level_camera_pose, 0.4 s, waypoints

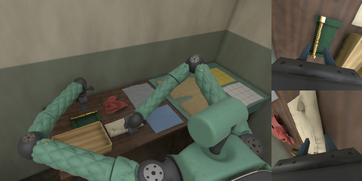R 17 1037 893, -23 87 43, 42 49 -76, 50. L -308 968 1002, 0 100 0, 49 0 -87, 44. Camera 1073, 5 62 79, 100 -7 0
R504759473477587543542549424050 L423742501500600500549500413044

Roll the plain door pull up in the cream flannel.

R504762473475585546541552425035
